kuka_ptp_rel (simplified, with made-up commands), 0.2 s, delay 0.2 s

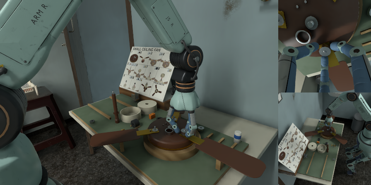R joints 22 27 109 6 36 39, 410 -178 854, -1 0 -100, 40 -91 -1, 29, tips 0 -23 147, 20 11 147, -19 11 146. Torso joints 239. Base. Camera -77 -395 1198, 72 60 -35, 62 -78 -8

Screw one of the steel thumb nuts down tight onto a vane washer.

PTP_REL {A1 0.08, A2 0.11, A3 -0.22, A4 0.01, A5 0.11, A6 0.38}
GRIP(19.6)
SET_thumb({thumb_x 0.0, thumb_y 2.6, thumb_z 0.0})
SET_index({index_x -2.5, index_y -1.1, index_z 0.0})
SET_middle({middle_x 2.1, middle_y -1.0, middle_z 0.0})
